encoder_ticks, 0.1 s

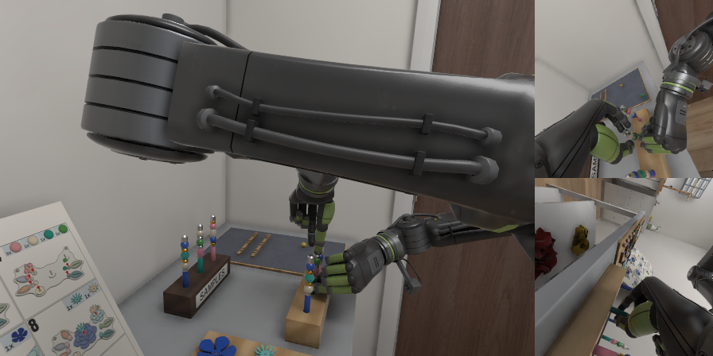R joints 70 -1 -101 56 -14 36 4, 482 248 69, 46 81 -37, -87 49 0, 0, tips 16 35 124, 17 56 126, 7 45 63, -10 43 56, -22 42 51. L joints 109 64 -117 118 66 -50 48, 481 249 152, -1 1 -100, -96 26 1, 20, tips 15 -29 124, 24 -65 125, 7 -65 125, -10 -40 66, -22 -39 59. Torso joints 471. Base. Camera -65 479 404, 95 -22 -21, -22 -97 3
2843,2032,903,2689,1884,2456,2093,0,16,35,124,17,56,126,7,45,63,-10,43,56,-22,42,51,3292,2780,716,3386,2798,1475,2592,20,15,-29,124,24,-65,125,7,-65,125,-10,-40,66,-22,-39,59,471,0,0,2048

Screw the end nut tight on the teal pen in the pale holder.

2838,2031,904,2684,1883,2459,2089,0,19,50,119,18,42,120,7,45,63,-10,43,56,-22,42,51,3226,2727,790,3417,2674,1282,2921,21,15,-30,124,24,-66,125,7,-65,125,-10,-40,66,-22,-39,59,474,0,0,2048
